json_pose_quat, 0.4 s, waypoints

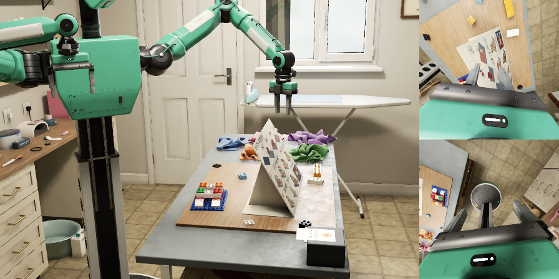R 404 -130 1348, 0 0 -100, 0 -100 0, 110. L 286 712 1168, 0 -1 -100, 92 38 0, 42. Base. Camera 1979 -308 1604, -89 36 -27, 39 92 -3
{"right": {"position": [0.404, -0.130, 1.348], "rotation": [0.000, 1.000, 0.000, -0.001], "gripper": 0.110}, "left": {"position": [0.286, 0.712, 1.168], "rotation": [0.004, 0.557, 0.831, -0.004], "gripper": 0.042}, "base": [0.000, 0.000, 0.000]}

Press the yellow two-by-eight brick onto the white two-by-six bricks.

{"left": {"position": [0.275, 0.824, 1.061], "rotation": [0.000, 0.423, 0.906, -0.002]}}
